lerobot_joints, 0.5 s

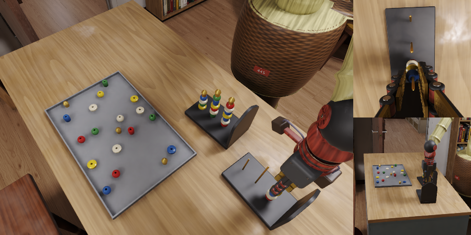R joints -18 28 31 77 0 44 -52, 640 197 113, -1 0 -100, -94 34 1, 21. Torso joints 293. Base. Camera 920 93 668, -46 -31 -83, -55 84 0
{"j1.pos": -17.8, "j2.pos": 28.1, "j3.pos": 30.5, "j4.pos": 77.2, "j5.pos": 0.0, "j6.pos": 44.3, "j7.pos": -52.3, "grip.pos": 16, "t1.pos": 293.1, "forward.pos": 0.0, "left.pos": 0.0, "turn_left.pos": 0.0}

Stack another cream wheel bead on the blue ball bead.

{"j1.pos": -17.9, "j2.pos": 28.3, "j3.pos": 30.8, "j4.pos": 77.3, "j5.pos": 0.0, "j6.pos": 43.5, "j7.pos": -52.2, "grip.pos": 30, "t1.pos": 293.2, "forward.pos": 0.0, "left.pos": -0.2, "turn_left.pos": 0.0}
